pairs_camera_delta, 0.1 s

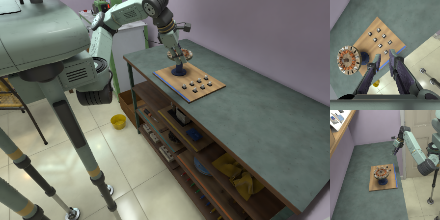R 69 -227 768, 41 52 75, -13 85 -51, 22. Base. Camera 545, 0 -75 -67

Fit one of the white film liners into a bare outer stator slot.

position x=+0 y=-8 z=+6 rotation rx=+0.7 ry=-0.1 rz=-0.9 | base forward=+0 left=+0 turn_left=+0.0
